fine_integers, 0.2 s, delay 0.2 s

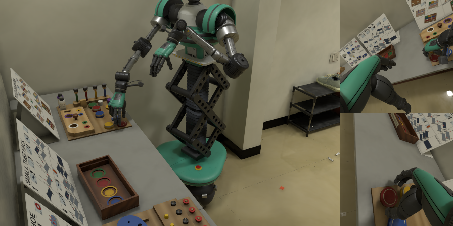R 606 73 41, 1 0 -100, 80 59 1, 66, tips 15 6 124, 24 87 126, 6 87 125, -10 40 66, -21 39 59. L 457 230 314, 0 0 -100, -100 0 0, 96, tips 15 12 123, 21 -106 124, 4 -106 125, -13 -107 122, -28 -104 102. Base. Camera 1375 1357 844, -58 -67 -46, -76 65 -1
60603,7343,4051,14117,27956,38,6590,1515,612,12434,2354,8726,12558,593,8677,12531,-991,3992,6631,-2085,3903,5927,45658,22956,31381,22214,-22209,4,9600,1512,1202,12308,2108,-10567,12423,402,-10621,12530,-1250,-10690,12154,-2810,-10438,10221,0,0,0

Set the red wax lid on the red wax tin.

60664,7346,2420,14111,27962,22,6602,1528,587,12434,2352,8716,12558,593,8691,12534,-1005,3997,6594,-2131,3898,5960,45631,22952,31386,22209,-22212,6,9600,1512,1202,12308,2108,-10567,12423,402,-10621,12530,-1250,-10690,12154,-2810,-10438,10221,-2,-2,0
